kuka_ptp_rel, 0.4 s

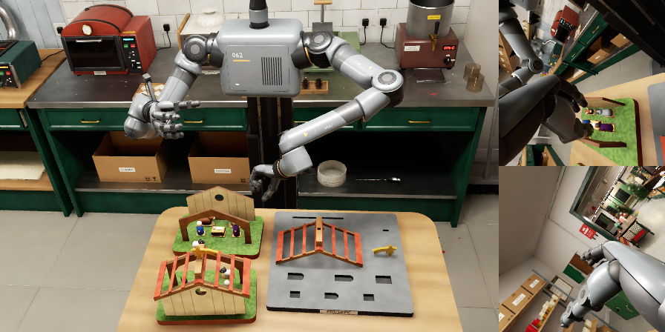R joints 27 31 0 99 -84 35 -137, 614 -105 603, 12 98 17, 98 -15 13, 96, tips 17 -13 122, 29 106 123, 6 107 125, -18 107 121. L joints 64 62 -78 112 126 -50 -105, 445 40 198, 20 -37 -91, 75 66 -10, 32, tips 17 -23 124, 26 -71 125, 6 -71 125, -13 -40 66. Torso joints 869. Base. Camera 1660 284 1251, -78 -18 -60, -17 98 -7

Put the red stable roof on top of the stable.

R: PTP_REL {A1 0.09, A2 0.05, A3 -0.08, A4 0.03, A5 -0.13, A6 -0.06, A7 0.19}
L: PTP_REL {A1 -3.89, A2 10.11, A3 -0.51, A4 3.27, A5 1.29, A6 9.41, A7 2.89}
L: GRIP(32.1)
